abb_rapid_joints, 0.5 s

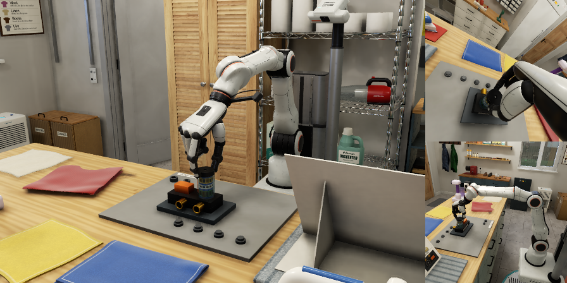R joints -1 12 82 -32 61 11, 718 -11 149, 1 2 -100, 94 -35 0, 26, tips 18 34 176, 22 99 178, 9 64 89, -15 61 80, -31 59 72. Torso joints 376. Base. Camera 1719 571 578, -84 -47 -29, -48 88 -2
MoveAbsJ [-1.1,11.8,81.5,-31.7,61.2,11.1], vmax, fine, tool0;
g_MoveTo 25.9;
Set_thumb [17.7,34.1,176.0];
Set_index [22.5,98.7,177.8];
Set_middle [9.1,64.0,88.8];
Set_ring [-14.6,60.8,79.7];
Set_little [-31.3,59.4,72.2];
Set_torso [376.1];
Set_base [0.0,0.0,0.0];

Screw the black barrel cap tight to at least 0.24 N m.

MoveAbsJ [-9.2,21.9,67.8,-63.1,93.1,46.0], vmax, fine, tool0;
g_MoveTo 11.4;
Set_thumb [26.7,51.8,172.5];
Set_index [23.5,80.0,173.3];
Set_middle [9.2,64.0,88.7];
Set_ring [-14.6,61.7,78.7];
Set_little [-30.4,58.9,72.6];
